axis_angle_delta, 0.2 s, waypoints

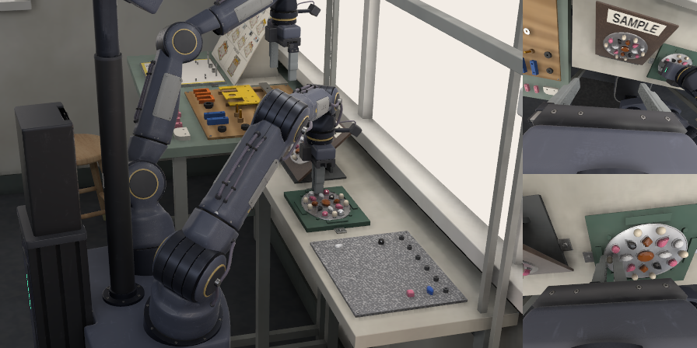R 491 123 26, 0 0 -100, -14 -99 0, 10. L 491 352 259, 0 0 -100, 0 -100 0, 110. Base. Camera -297 -1476 857, 34 85 -41, 93 -37 1

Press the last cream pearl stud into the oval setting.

right position: 0.0 0.0 0.0; rotation: -0.97 0.22 -0.01 0.2; gripper: 2.5
left position: 0.0 0.0 0.0; rotation: 0.85 0.52 0.03 0.1
base: 0.0 0.0 0.0
